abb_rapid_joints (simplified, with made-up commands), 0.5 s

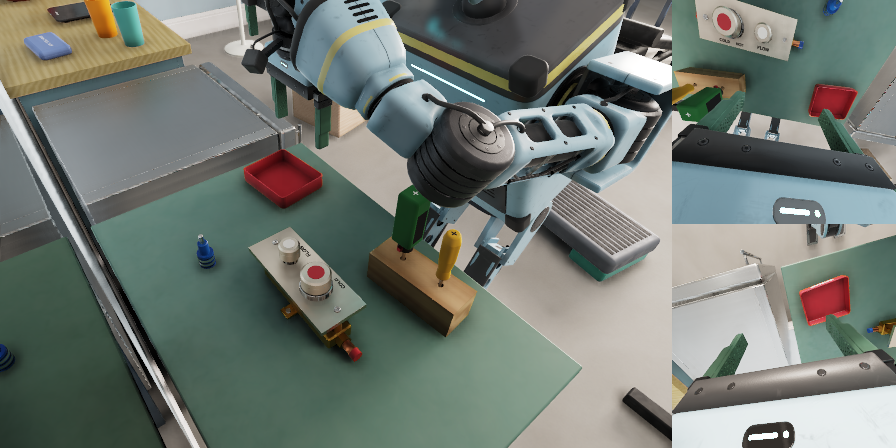R joints 69 94 -8 129 -62 115 -136, 276 -416 1137, 0 0 -100, 0 100 0, 110. L joints 121 -3 -66 83 95 -114 89, 423 -69 1139, 0 0 -100, 1 -100 0, 104. Torso joints 431. Base. Camera 767 456 1517, -45 -56 -69, -79 61 2
T_ROB_R: MoveAbsJ [68.8,94.4,-7.9,129.4,-61.8,115.5,-136.0], v10, fine, tool0;
T_ROB_R: g_MoveTo 110.0;
T_ROB_L: MoveAbsJ [121.0,-2.6,-65.8,83.0,94.5,-114.3,88.6], v10, fine, tool0;
T_ROB_L: g_MoveTo 104.0;
Set_torso [430.8];
Set_base [0.0,0.0,0.0];

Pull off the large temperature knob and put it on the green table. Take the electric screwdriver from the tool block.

T_ROB_R: MoveAbsJ [68.9,94.6,-8.4,129.4,-61.9,115.1,-136.2], v10, fine, tool0;
T_ROB_L: MoveAbsJ [129.0,16.9,-77.4,107.8,109.4,-101.3,97.3], v300, fine, tool0;
T_ROB_L: g_MoveTo 72.0;
Set_base [0.0,-0.1,0.0];
